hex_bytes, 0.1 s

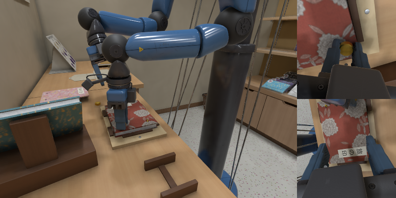R -127 167 558, 36 86 -36, -90 22 -37, 66. L -83 276 441, 0 100 0, -8 0 -100, 24. Base. Camera 323, 0 40 92, 100 0 0

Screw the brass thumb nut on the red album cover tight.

8008008008008008004BD8008008007FF801A14E4D800800800
